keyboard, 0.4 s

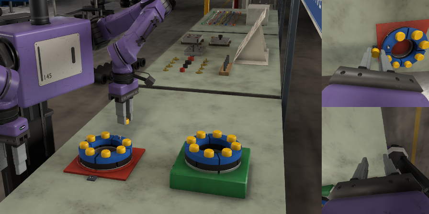R -360 481 849, 0 100 0, -95 0 32, 44. L -115 491 1170, 0 100 1, -50 1 -87, 25. Base. Camera 595, 0 36 93, 100 0 0

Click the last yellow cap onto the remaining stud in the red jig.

L> a7 f13 s21 x25
